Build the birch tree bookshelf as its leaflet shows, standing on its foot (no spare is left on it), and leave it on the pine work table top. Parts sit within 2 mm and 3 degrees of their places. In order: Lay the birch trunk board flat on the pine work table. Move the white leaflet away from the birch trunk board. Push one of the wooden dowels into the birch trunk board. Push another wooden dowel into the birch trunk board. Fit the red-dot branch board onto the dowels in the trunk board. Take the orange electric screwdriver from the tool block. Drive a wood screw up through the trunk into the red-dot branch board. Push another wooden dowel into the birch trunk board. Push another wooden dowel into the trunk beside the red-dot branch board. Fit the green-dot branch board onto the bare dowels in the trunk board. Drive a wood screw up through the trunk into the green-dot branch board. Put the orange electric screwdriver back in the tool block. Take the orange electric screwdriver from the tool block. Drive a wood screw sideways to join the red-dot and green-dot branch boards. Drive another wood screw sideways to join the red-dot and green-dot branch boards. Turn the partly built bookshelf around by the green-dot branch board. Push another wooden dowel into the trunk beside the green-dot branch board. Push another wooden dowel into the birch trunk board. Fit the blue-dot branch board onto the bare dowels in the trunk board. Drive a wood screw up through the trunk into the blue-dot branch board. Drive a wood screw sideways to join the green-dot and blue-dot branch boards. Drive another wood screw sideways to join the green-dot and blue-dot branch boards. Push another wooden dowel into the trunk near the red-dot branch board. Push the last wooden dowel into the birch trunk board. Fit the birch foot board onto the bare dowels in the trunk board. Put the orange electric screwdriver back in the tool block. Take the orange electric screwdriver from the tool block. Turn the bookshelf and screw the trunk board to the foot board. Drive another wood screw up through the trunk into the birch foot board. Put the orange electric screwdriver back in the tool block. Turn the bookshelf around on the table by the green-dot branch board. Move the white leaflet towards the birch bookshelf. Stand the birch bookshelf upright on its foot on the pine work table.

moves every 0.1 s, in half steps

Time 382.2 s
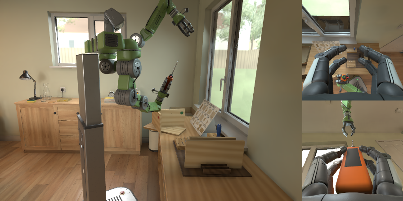C512 R533533584533409475484521403028t518479644i518523645m482527646r482476645e481565533 L566449565568573499498500400030t519523646i518477646m482477646r482523646e475463577

R424508542472510476500i504451468m504448469r504549469
R422514542474510474500i504451468m504448469r504549469
R422518540476512472500i504451468m504448469r504549469e498514504 Le534528492
R424522538480512472500i504451468m504448469r504549469e498522502
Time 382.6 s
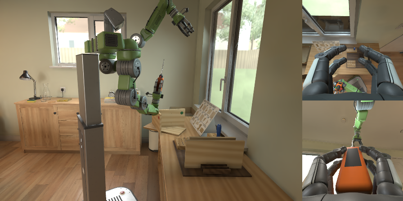C512 R516535593514401491479506402028t518479644i518523645m482527646r482476645e480567533 L565449565568573499498500400030t519523646i518477646m482477646r482523646e477464576

R432522532482510474500i504451468m504448469r504549469
R450516524486506482500i504451468m504448469r504549469
R466508514490504488500i504451468m504448469r504549469
R482502506i504451468m504448469r504549469
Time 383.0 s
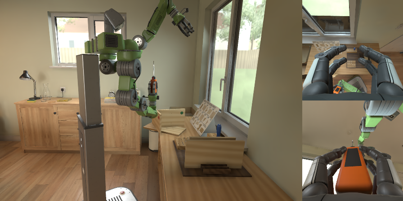C512 R505539598500400501474499403028t518479644i518523645m482527646r482476645e479569533 L566449565568573499498500400030t519523646i518477646m482477646r482523646e479466576

Ri504451468m504448469r504549469
Ri504451468m504448469r504549469
Ri504451468m504448469r504549469
Ri504451468m504448469r504549469
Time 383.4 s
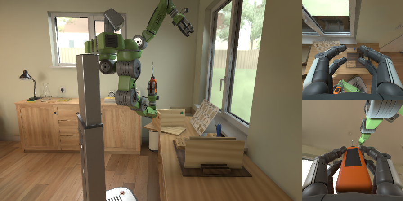C512 R504540599499400501474499403028t518479644i518523645m482527646r482476645e479569533 L566449565568573499498500400030t519523646i518477646m482477646r482523646e479466576

Ri504451468m504448469r504549469
Ri504451468m504448469r504549469
R496496500i504451468m504448469r504549469
Ri504451468m504448469r504549469 L496500500
Ri504451468m504448469r504549469
Ri504451468m504448469r504549469
Ri504451468m504448469r504549469
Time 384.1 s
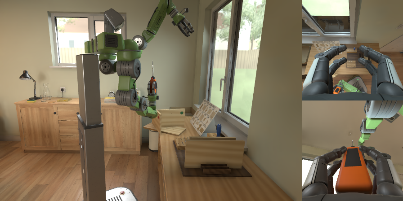C512 R504540599499400501474499403028t518479644i518523645m482527646r482476645e479569533 L566450566568573499498500400030t519523646i518477646m482477646r482523646e479466576

R496498500i503451468m504448469r504549469 B501504502
Ri503451468m504448469r503549469 B504512507
Ri503451468m504448469r503549469 B507524514
Ri503451468m504448469r503549469 B511536521
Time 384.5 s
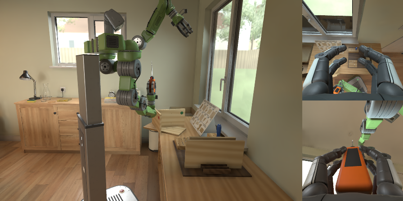C512 R502539603499400501476499403028t518479644i518523645m482527646r482476645e478569539 L565450570568573501500501400030t519523646i518477646m482477646r482523646e477466582

Ri503451468m504448469r503549469 B514547528
Ri503451468m504448469r503549469 B516555532
Ri503451468m504448469r503549469 L492498510 B517561535
Ri503451468m504448469r503549469 B518563537
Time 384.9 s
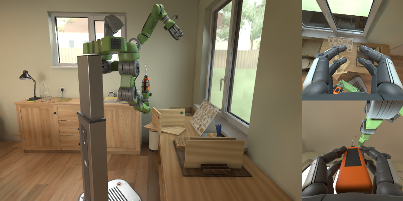C512 R487540639499400502486498401028t518479644i518523645m482527646r482476645e472568567 L553450614568573507510500401030t519523646i518477646m482477646r482523646e467466609

Ri503451468m504448469r503549469 B518562537
Ri503451468m504448469r503549469 B517559535
Ri503451468m504448469r503549469 B515554531
Ri503451468m504448469r503549469 B513546527
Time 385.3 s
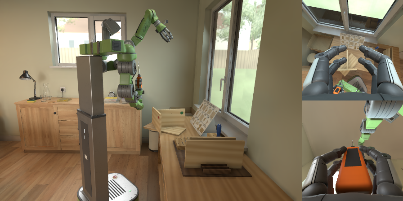C512 R470540669499400501496499400028t518479644i518523645m482527646r482476645e462569596 L538449650567573513520500402030t519523646i518477646m482477646r482523646e453466638

Ri503451468m504448469r503549469 B511536522
R502496492i503451468m504448469r503549469 B508525515
Ri503451468m504448469r503549469 B504513507
Ri503451468m504448469r503549469
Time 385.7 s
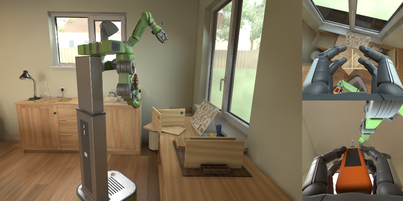C512 R463540680499400501500499400028t518479644i518523645m482527646r482476645e457569609 L531449664566573516523499403030t519523646i518477646m482477646r482523646e445466650

Ri503451468m504448469r503549469
Ri503451468m504448469r503549469
Ri503451468m503448469r503549469
Ri503451468m503448469r503549469
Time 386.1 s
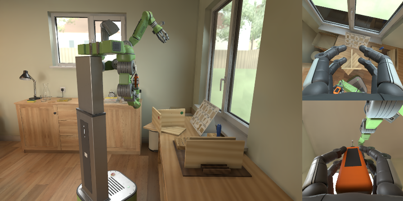C512 R464540678499400501500499400028t518479644i518523645m482527646r482476645e457569609 L533449661566573516523501403030t519523646i518477646m482477646r482523646e445466650

Ri503451468m503448469r503549469
Ri503451468m503448469r503549469
Ri503451468m503448469r503549469
Ri503451468m503448469r503549469
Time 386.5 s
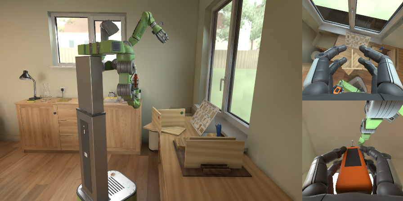C512 R463540679499400501500499400028t518479644i518523645m482527646r482476645e457569609 L532449663566573516524500403030t519523646i518477646m482477646r482523646e445466651

Ri503451468m503448469r503549469
Ri503451468m503448469r503549469
R498502500i503451468m503448469r503549469 L496504502
R496510502i503451468m503448469r503549469e500512502 L494512502e502514502
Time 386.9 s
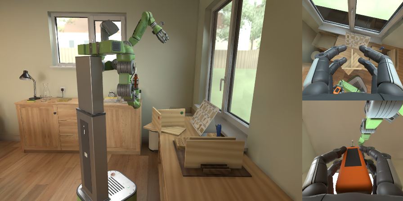C512 R464540679499400501500499400028t518479644i518523645m482527646r482476645e457569609 L532450662566573516524500403030t519523646i518477646m482477646r482523646e445466651

R496518500i503451468m503448469r503549469e500522502 L496520500e500522502
R498526500i503451468m503448469r503549469e500530502 L496526498e500528502
R498532498i503451468m503448469r503549469e500534502 L496534498e500536502
R498540498i503451468m503448468r503549468e500540502 L496542498e502544502
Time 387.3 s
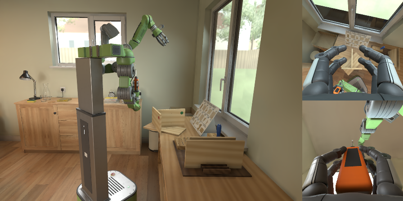C512 R464547679499400501500499400028t518479644i518523645m482527646r482476645e457575609 L532457663566573516523500403030t519523646i518477646m482477646r482523646e445472651

R498548498i503451468m503448468r503549468e500546502 L496548498e502550502
R498548500i503451468m503448469r503549469e500548502 L496550498e502552502
R498548500i503451468m503448469r503549469e500548502 L496550500e502552502
R496542500i503451468m503448469r503549469e500546502 L496544500e502546502
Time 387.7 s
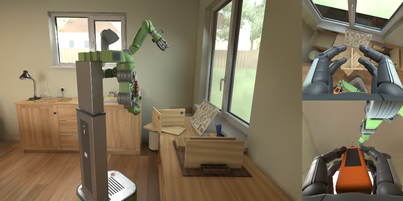C512 R464558679499400501499499400028t518479644i518523645m482527646r482476645e457585610 L532468663566573516523500403030t519523646i518477646m482477646r482523646e446483651

R496540498i503451468m503448468r503549468e500542502 L496540498e500542502
R498538498i503451468m503448468r503549468e500540502 L496540498e500540502
R498540498i503451468m503448469r503549469e500542502 L496544498e502544502
R498542500i503451468m503448469r503549469e500544502 L496544498e502546502
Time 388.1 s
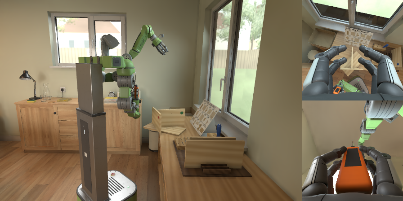C512 R464567679499400501500499400028t518479644i518523645m482527646r482476645e457594610 L532477662566573516523500403030t519523646i518477646m482477646r482523646e446493651

R498542500i503451468m503448469r503549469e500546502 L498544498e502546502
R498540500i503451468m503448468r503549468e500544500 L498540500e500542502
R498540498i503451468m503448468r503549468e500542502 L496542500e500542502
R496540498i503451468m503448469r503549469e500542502 L496540498e500542502
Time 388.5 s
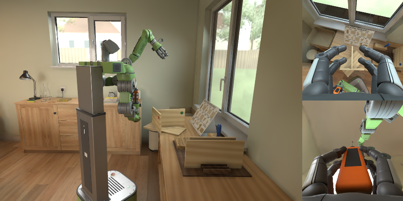C512 R464577679499400501500499400028t518479644i518523645m482527646r482476645e457604610 L532487663566573516524500403030t519523646i518477646m482477646r482523646e446502651

R496538498i503451468m503448469r503549469e500542500 L496540498e502542502
R498536500i503451468m503448469r503549469e500540502 L496536498e500540502
R498538500i503451468m503448468r503549468e500540502 L496542498e502544502
R498538500i503451468m503448468r503549468e500540502 L496542498e500542502
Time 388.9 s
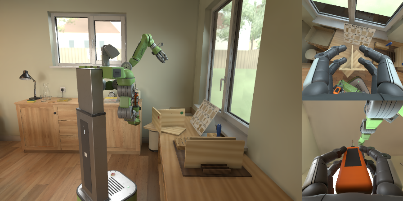C512 R464586679499400501500499400028t518479644i518523645m482527646r482476645e457612610 L532495662566573516523500403030t519523646i518477646m482477646r482523646e446511651

R498540498i503451468m503448468r503549468e500542502 L498544500e500544502
R498538498i503451468m503448469r503549469e500542500 L496538500e500540502
R498540500i503451468m503448469r503549469e500542502 L496540498e502542502
R498540500i503451468m503448469r503549469e500542502 L496540498e502542502
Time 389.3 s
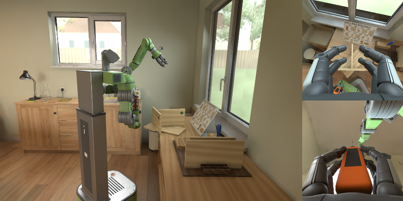C512 R464595679499400501500499400028t518479644i518523645m482527646r482476645e457621610 L532504662566573516523500403030t519523646i518477646m482477646r482523646e446520651

R498540498i503451468m503448468r503549468e500542502 L498542498e502544502
R498538498i503451468m503448468r503549468e500540500 L498540500e500542502
R498536500i503451468m503448468r503549468e500540500 L496538498e500540502
R498538500i503451468m503448469r503549469e500540502 L496538498e500540502
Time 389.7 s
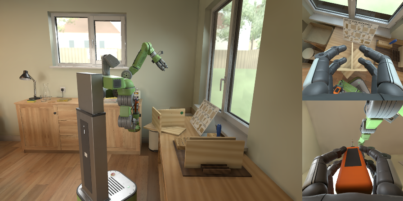C512 R464603679499400501500499400028t518479644i518523645m482527646r482476645e457630610 L532513662566573516523500403030t519523646i518477646m482477646r482523646e446528651

R498538498i503451468m503448469r503549469e500540502 L496538498e502540502
R498536498i503451468m503448468r503549468e500538500 L498538500e502540502
R498534500i503451468m503448468r503549468e500536500 L498538500e502538502
R498534500i503451468m503448468r503549468e500536502 L496536498e500538502
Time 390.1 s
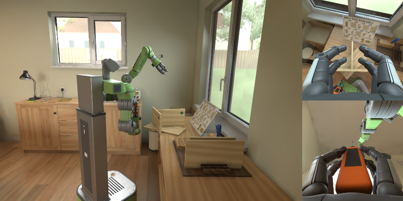C512 R464611679499400501500499400028t518479644i518523645m482527646r482476645e457639610 L532521663566573516524500403030t519523646i518477646m482477646r482523646e446537651

R498532500i503451468m503448469r503549469e500536500 L496534498e500536500
R498528498i503451468m503448469r503549469e500534498 L496528498e500532500
R498520498i503451468m503448468r503549468e498528498 L496522498e498524500
R496512500i503451468m503448468r503549468e500518498 L498514498e498516500
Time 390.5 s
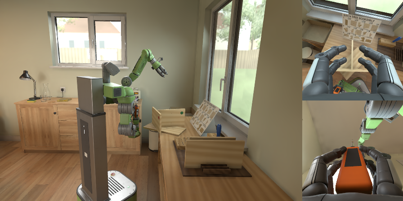C512 R464617679499400501500499400028t518479644i518523645m482527646r482476645e457646609 L532527662566573516524500403030t519523646i518477646m482477646r482523646e445543651

R496504500i503451468m503448468r503549468 L498506500
Ri503451468m503448469r503549469
Ri503451468m503448469r503549469
Ri503451468m503448468r503549468
Ri503451468m503448468r503549468
Ri503451468m503448468r503549468 L496500498
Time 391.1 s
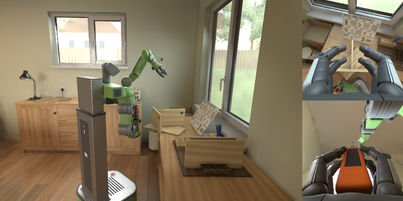C512 R464618679499400501500499400028t518479644i518523645m482527646r482476645e457647609 L532527663566573516524500403030t519523646i518477646m482477646r482523646e445544651

R498502498i503451468m503448469r503549469 L496504498
R498508498i503451468m503448469r503549469e500510500 L498510498e502512500
R498516500i503451468m503448469r503549469e500520502 L498518498e502520502
R498524500i503451468m503448469r503549469e500528502 L498526498e500528502
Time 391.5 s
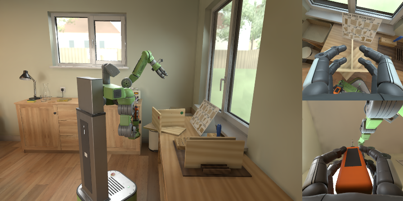C512 R464621679499400501500499400028t518479644i518523645m482527646r482476645e457649609 L532531662566573516523500403030t519523646i518477646m482477646r482523646e445546651

R498532500i503451468m503448469r503549469e500534502 L496532500e500534502
R498540498i503451468m503448469r503549469e500538502 L496540500e500542502
R498546500i503451468m503448469r503549469e500544502 L496546498e502550502
R498548500i503451468m503448469r503549469e500548502 L498552498e502554500
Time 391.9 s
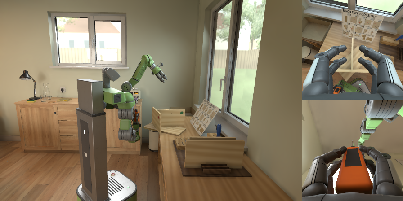C512 R464629679499400501500499400028t518479644i518523645m482527646r482476645e457657609 L532538662566573516524500403030t519523646i518477646m482477646r482523646e445555651

R498548500i503451468m503448469r503549469e500550502 L498552498e502552502
R498546498i503451468m503448469r503549469e500548502 L498548500e500550502
R498544498i503451468m503448469r503549469e500544500 L496542500e500544502
R498542500i503451468m503448469r503549469e500542500 L496540498e500542502
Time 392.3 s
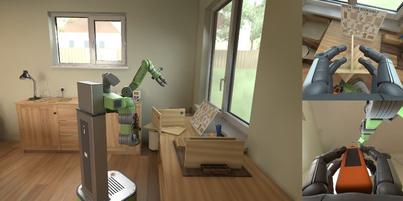C512 R463640679499400501500499400028t518479644i518523645m482527646r482476645e457667610 L532550663566573516524500403030t519523646i518477646m482477646r482523646e446566651

R498540500i503451468m503448469r503549469e500544502 L496542498e500544502
R500542500i503451468m503448469r503549469e500544500 L498544498e502546502
R500542498i503451468m503448469r503549469e500544500 L498544500e502546502
R498540498i503451468m503448469r503549469e500542500 L498542500e500542502
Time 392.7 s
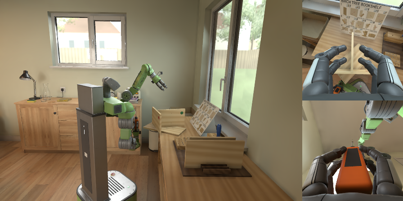C512 R464650679499400501500499400028t518479644i518523645m482527646r482476645e457677610 L532560663566573516523500403030t519523646i518477646m482477646r482523646e446575651

R498536500i503451468m503448469r503549469e500540500 L496538500e500540502
R498536500i503451468m503448469r503549469e500540502 L496538498e500540502
R498540500i503451468m503448469r503549469e500542502 L498542498e502544500
R498540500i503451468m503448469r503549469e500542500 L498542498e502544502
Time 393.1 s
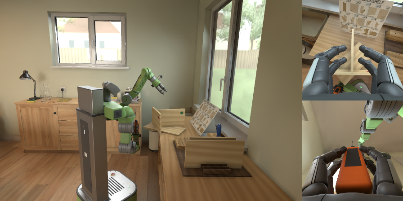C512 R464657679499400501500499400028t518479644i518523645m482527646r482476645e457686610 L532567662566573516524500403030t519523646i518477646m482477646r482523646e446584651

R498538500i503451468m503448469r503549469e500540500 L498540500e500540502
R498536498i503451468m503448469r503549469e500538500 L496536500e500538502
R498536498i503451468m503448469r503549469e500538500 L496536498e500540502
R500536500i503451468m503448469r503549469e500538500 L498538498e502540500
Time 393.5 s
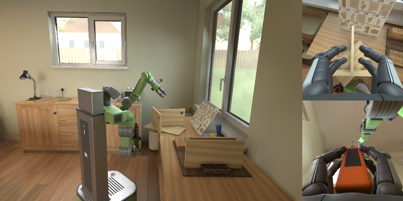C512 R463667679499400501500499400028t518479644i518523645m482527646r482476645e457694609 L532577662566573516523500403030t519523646i518477646m482477646r482523646e446592651

R500538500i503451468m503448469r503549469e500540502 L498540498e502542502
R498538500i503451468m503448469r503549469e500540500 L498538500e500540502
R498538500i503451468m503448469r503549469e500540500 L498538500e500540502
R498538500i503451468m503448469r503549469e500540500 L498540500e500542502
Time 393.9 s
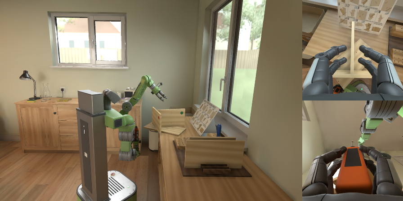C512 R464675679499400501500499400028t518479644i518523645m482527646r482476645e457703610 L532584663566573516524500403030t519523646i518477646m482477646r482523646e446601651

R498538498i503451468m503448469r503549469e500540500 L498540498e500542500
R498536498i503451468m503448469r503549469e500538500 L498538498e500540500
R498534500i503451468m503448469r503549469e500536500 L496536498e500538500
R498534500i503451468m503448469r503549469e500538502 L496536500e500538502
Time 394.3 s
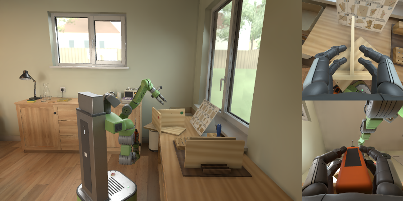C512 R463684679499400501500499400028t518479644i518523645m482527646r482476645e457711610 L532594662566573516524500403030t519523646i518477646m482477646r482523646e445609651

R500534500i503451468m503448469r503549469e500538500 L498536500e502538502
R500536500i503451468m503448469r503549469e500538500 L498538500e502540502
R498536500i503451468m503448469r503549469e500538500 L498538498e500538500
R498532500i503451468m503448469r503549469e500536500 L498534498e500536500
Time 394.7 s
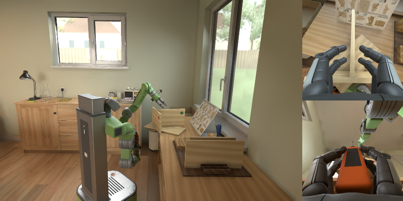C512 R464692679499400501500499400028t518479644i518523645m482527646r482476645e457719610 L532602662566573516524500403030t519523646i518477646m482477646r482523646e446617651

R498526498i503451468m503448469r503549469e500532498 L498526498e500530500
R498520498i503451468m503448469r503549469e500526498 L498520500e500522500
R498512500i503451468m503448469r503549469e500516498 L496512500e498514500
Ri503451468m503448469r503549469
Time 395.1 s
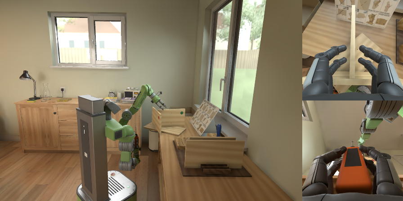C512 R463696679499400501499499400028t518479644i518523645m482527646r482476645e457725609 L532606663566573516524500403030t519523646i518477646m482477646r482523646e445622651

Ri503451468m503448469r503549469
Ri503451468m503448469r503549469
Ri503451468m503448469r503549469
Ri503451468m503448469r503549469
R504500502i503451468m503448469r503549469 L500502498
R526506510i503451468m503448469r503549469 L502508498
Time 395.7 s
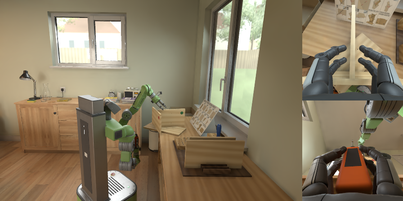C512 R464696679499400501500499400028t518479644i518523645m482527646r482476645e457725609 L532606662566573516524500403030t519523646i518477646m482477646r482523646e445622651

R550514518i503451468m503448469r503549469 L506516500
R570522528502500500500i503451468m503448469r503549469 L508522502
R576528530502498502500i503451468m503448469r503549469 L508524502
R558532524i503451468m503448469r503549469 L506524500
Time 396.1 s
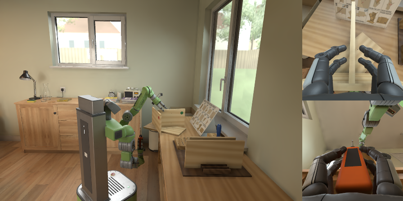C512 R477701684499400500500500400028t518479644i518523645m482527646r482476645e462728618 L534610663566573516523500403030t519523646i518477646m482477646r482523646e447626651

R534534510500500504500i503451468m503448469r503549469e514504520 L504522500e514530502
R522532488502500504500i503451468m503448469r503549469 L504522500
R530530470502500504500i503451468m503448469r503549469 L506522500
R554524458i503451468m503448469r503549469 L506520500
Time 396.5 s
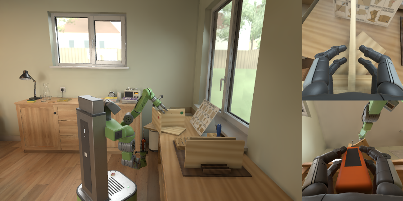C512 R484709683501400499500501400028t518479644i518523645m482527646r482476645e465731620 L535615663566573516524500403030t519523646i518477646m482477646r482523646e449631651

R576520452i503451468m503448469r503549469 L504518500
R588514448i503451468m503448469r503549469 L502512500
R590512446i503451468m503448469r503549469 L500508500t500497500i500502500m500502500r500497500
R584508446500502502500t499534482i503451468m503448469r503549469 Lt500496500i500504500m500504500r500495500
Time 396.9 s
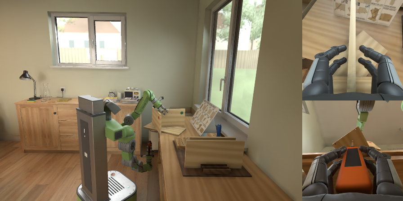C512 R502713672502400500500500400028t518479644i518523645m482527646r482476645e472735614 L536618663566573516523500403030t519523646i518477646m482477646r482523646e449634651

R574504448i503451468m503448469r503549469 Lt500496500
R556498458i503451468m503448469r503549469 Lt500496500i500504500m500504500r500495500
R536494472i503451468m503448469r503549469 Lt500496500i500504500m500504500r500495500
R516492488i503451468m503448469r503549469 Lt500496500i500504500m500504500r500495500
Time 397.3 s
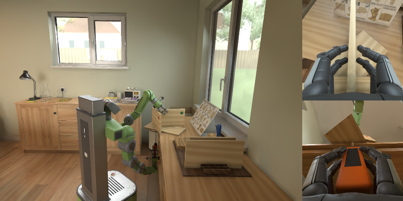C512 R515713664502400500499500400028t518479644i518523645m482527646r482476645e476735610 L536618663566573516523500403020t519517646i518482646m482482646r482517646e449634651

R504492496i503451468m503448469r503549469 Lt500496500i500504500m500504500r500495500
R500492500i503451468m503448469r503549469 Lt500496500i500504500m500504500r500495500
Ri503451468m503448469r503549469 Lt500496500i500504500m500504500r500495500
Ri503451468m503448469r503549469 Lt500496500i500499500m500499500r500500499
